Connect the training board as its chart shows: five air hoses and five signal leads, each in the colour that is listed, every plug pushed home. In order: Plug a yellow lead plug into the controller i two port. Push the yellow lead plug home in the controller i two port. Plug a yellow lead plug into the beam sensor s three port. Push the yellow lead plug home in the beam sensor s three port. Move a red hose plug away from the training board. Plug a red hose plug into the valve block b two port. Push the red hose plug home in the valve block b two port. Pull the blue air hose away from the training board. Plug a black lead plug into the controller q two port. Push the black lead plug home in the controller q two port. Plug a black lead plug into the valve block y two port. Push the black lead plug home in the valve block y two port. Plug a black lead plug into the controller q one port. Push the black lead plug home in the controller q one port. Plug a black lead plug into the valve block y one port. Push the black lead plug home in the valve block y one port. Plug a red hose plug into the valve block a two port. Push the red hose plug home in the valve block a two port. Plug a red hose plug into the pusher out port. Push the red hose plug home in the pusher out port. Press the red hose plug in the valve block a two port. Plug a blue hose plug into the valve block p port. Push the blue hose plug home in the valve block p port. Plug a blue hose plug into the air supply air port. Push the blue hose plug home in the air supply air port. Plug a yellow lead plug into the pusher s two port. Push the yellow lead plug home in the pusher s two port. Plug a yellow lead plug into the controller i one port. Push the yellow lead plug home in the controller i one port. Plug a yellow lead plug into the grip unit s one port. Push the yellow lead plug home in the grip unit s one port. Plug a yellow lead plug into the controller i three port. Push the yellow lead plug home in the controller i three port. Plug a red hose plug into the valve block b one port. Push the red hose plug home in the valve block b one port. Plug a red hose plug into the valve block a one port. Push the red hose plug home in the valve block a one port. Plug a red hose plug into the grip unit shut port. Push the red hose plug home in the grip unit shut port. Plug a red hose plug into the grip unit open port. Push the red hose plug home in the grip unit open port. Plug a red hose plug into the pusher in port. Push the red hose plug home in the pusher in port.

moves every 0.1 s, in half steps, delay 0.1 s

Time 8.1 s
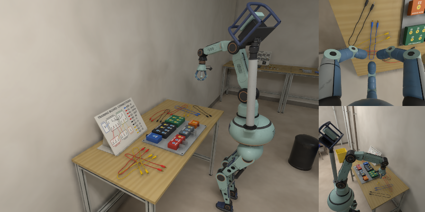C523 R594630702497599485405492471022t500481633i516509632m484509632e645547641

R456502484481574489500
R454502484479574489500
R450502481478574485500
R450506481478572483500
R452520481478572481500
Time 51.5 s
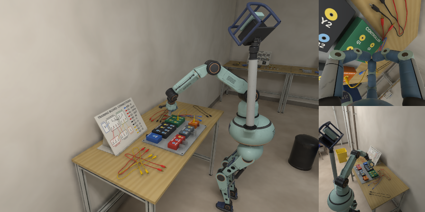C523 R522678625501578562518438577006t500488632i509505632m491506632e592583600

R502522438526478483500
R503524464518484488500
R503542480516482488500
R502560482516480488500
R500544486511486491500
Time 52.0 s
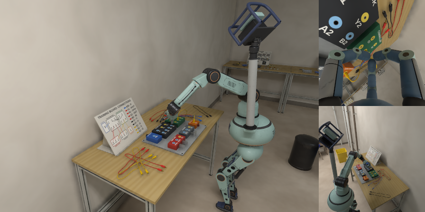C523 R523684614498564577496423564007t500488633i510506632m490506632e588592591

hold
R502500500500498500500
hold
R500502500
hold
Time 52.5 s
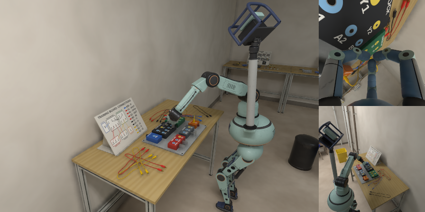C523 R523689612495560580488420559007t500488633i510506632m490506632e587596588

hold
R500478500t500493500i507504500m493504500
R500458500
R500458500
R500466500i502501501
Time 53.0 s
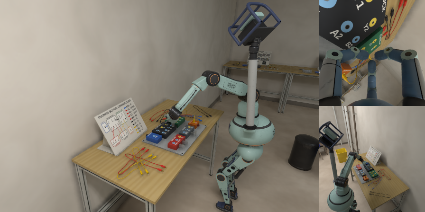C523 R523684612495560580488420559019t500482633i515509632m485509632e589592589

R500458500
R500452500
R500466500
hold
hold
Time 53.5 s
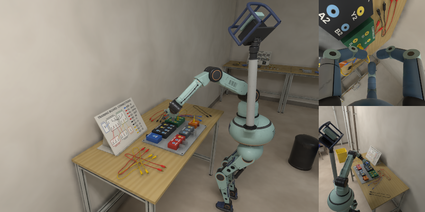C523 R523675612495560580488420559022t500481633i516509633m483510632e591587590

hold
B504501500
B517503500
B532505499
B541506498
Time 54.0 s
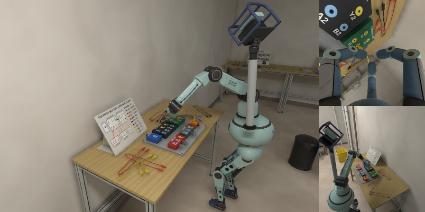C523 R520674613495560580489420559022t500481633i516509633m483510632e585587592

B538505498
B525503499
hold
hold
hold
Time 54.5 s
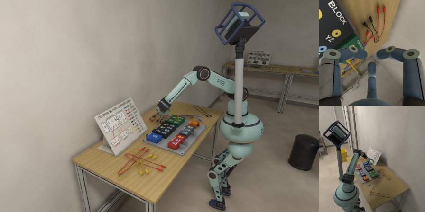C523 R506675620496560580489420559022t500481633i516509633m483510632e574587597

hold
hold
hold
hold
hold
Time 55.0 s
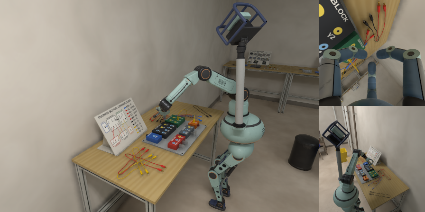C523 R506675620496560580489420559022t500481633i516509633m483510632e575587597

hold
R499500504492498497500t500497500i503502500m498501500
R501498510483496492500t500493500i506503500m495503500
R499498522473494488500m495503500
R497498534469492488500
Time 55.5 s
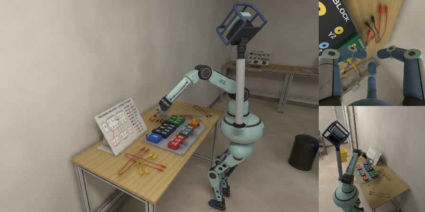C523 R506675621496567575484426565030t500477633i520511633m480511632e576583601

R498498546465490487500
R499496554463490489500
R498496562463490489500
R497498564463490489500
R495500566461490491500
